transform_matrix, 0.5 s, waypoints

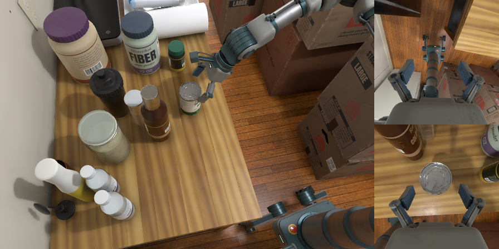R 410 -602 1047, 54 -11 -84, -20 -98 0, 96. L 451 -38 1223, 0 0 -100, 0 -100 0, 96. Base. Camera 604 -164 1750, -15 -41 -90, -93 36 -1
right matrix: 0.820 -0.203 0.535 0.410 -0.171 -0.979 -0.110 -0.602 0.546 -0.001 -0.838 1.047; gripper: 0.096
left matrix: 1.000 0.000 -0.001 0.451 0.000 -1.000 0.002 -0.038 -0.001 -0.002 -1.000 1.223; gripper: 0.096
base: 0.000 0.000 0.000

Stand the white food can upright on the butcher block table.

right matrix: 0.819 -0.204 0.537 0.439 -0.171 -0.979 -0.111 -0.608 0.548 -0.001 -0.836 0.998
left matrix: 1.000 0.000 -0.002 0.451 0.000 -1.000 0.002 -0.039 -0.002 -0.002 -1.000 1.223
